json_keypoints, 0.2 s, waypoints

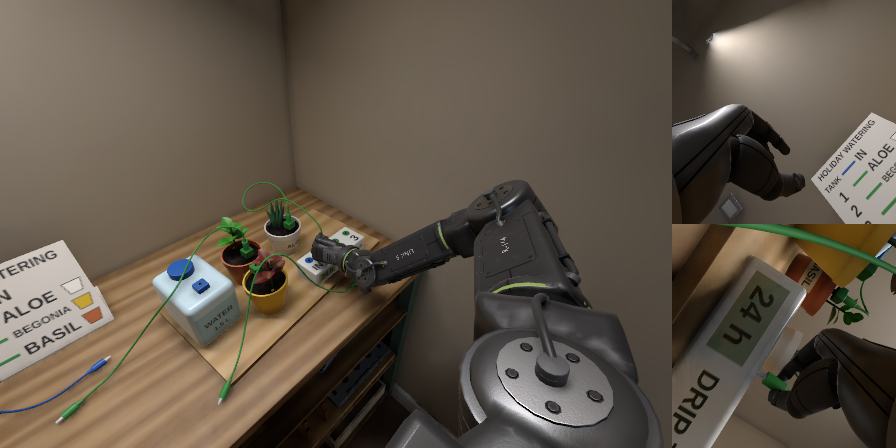R 567 -485 90, 73 -64 -23, 65 76 -1, 0, tips 12 30 104, 13 48 105, 5 38 53, -8 36 47, -18 35 43. L 532 211 251, 85 -4 -53, -52 20 -83, 14, tips 13 -21 105, 13 -58 105, 6 -37 62, -8 -33 55, -18 -34 49. Base. Head -46 37. Camera 113 -64 623, 55 -57 -61, -72 -70 0
{"right": {"points": [478.6, -408.4, 117.5, 560.1, -492.5, 89.6, 573.2, -477.4, 89.5], "thumb": [12.4, 30.4, 103.6], "index": [13.3, 48.3, 105.3], "middle": [5.1, 37.7, 52.5], "ring": [-8.1, 35.9, 47.4], "little": [-18.3, 34.8, 43.0]}, "left": {"points": [430.2, 215.3, 315.0, 522.9, 214.1, 236.8, 540.6, 207.2, 265.5], "thumb": [12.9, -20.7, 104.7], "index": [12.8, -58.3, 105.3], "middle": [5.7, -37.0, 61.7], "ring": [-8.3, -33.4, 55.3], "little": [-18.3, -33.6, 49.3]}, "base": [0.0, 0.0, 0.000], "head": [-0.802, 0.652]}

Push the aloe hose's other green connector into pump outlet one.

{"right": {"points": [476.1, -405.6, 116.6, 557.6, -489.7, 88.5, 570.7, -474.6, 88.4], "thumb": [14.6, 41.8, 99.9], "index": [15.1, 35.8, 100.6], "middle": [5.0, 38.0, 53.3], "ring": [-8.2, 36.0, 48.1], "little": [-18.1, 34.9, 42.9]}, "left": {"thumb": [12.9, -20.5, 104.8], "index": [12.5, -58.8, 105.7], "middle": [5.6, -37.2, 61.2], "ring": [-8.3, -33.2, 55.0], "little": [-18.1, -33.6, 49.2]}, "base": [0.0, 0.1, 0.000]}
